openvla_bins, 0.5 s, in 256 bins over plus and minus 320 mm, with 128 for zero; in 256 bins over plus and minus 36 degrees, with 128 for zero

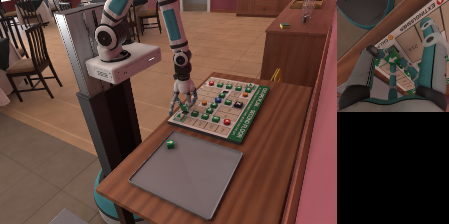R 83 -33 1173, 8 83 55, 85 23 -48, 30, tips 0 -22 146, 89 -29 145, 13 19 146, -14 19 146, -89 -29 145. Base. Camera 689, -9 -83 -55

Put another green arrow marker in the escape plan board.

129 134 132 128 128 128 24 128 128 128 128 128 128 128 128 128 128 128 128 128 128 128 128 128 128
